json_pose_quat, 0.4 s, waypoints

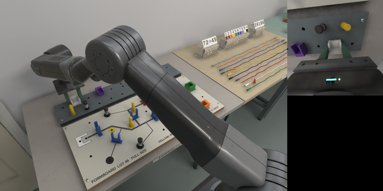R 741 245 20, 0 0 -100, 0 100 0, 39. Base. Camera 100 306 591, 60 -41 -69, -55 -83 2
{"arm": {"position": [0.741, 0.245, 0.020], "rotation": [0.001, 0.002, 1.000, 0.000], "gripper": 0.039}, "base": [0.000, 0.000, 0.000]}

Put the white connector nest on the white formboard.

{"arm": {"position": [0.741, 0.246, 0.030], "rotation": [0.000, 0.001, 1.000, -0.001], "gripper": 0.029}}
